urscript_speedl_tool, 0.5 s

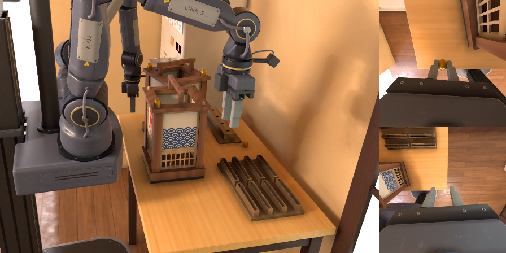R 123 392 847, 0 100 0, 33 0 -95, 36. L -202 687 1536, 0 100 0, 17 0 -98, 21. Base. Camera 756, 3 44 90, 100 -6 0

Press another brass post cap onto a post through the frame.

speedl(in_tool([0.000, 0.001, 0.000, 0.00, 0.00, 0.00]), a=5) # right
rq_move(172) # right
speedl(in_tool([0.002, 0.016, -0.257, 0.00, 0.00, 0.00]), a=5) # left
rq_move(254) # left
set_base([0.000, 0.000, 0.000])
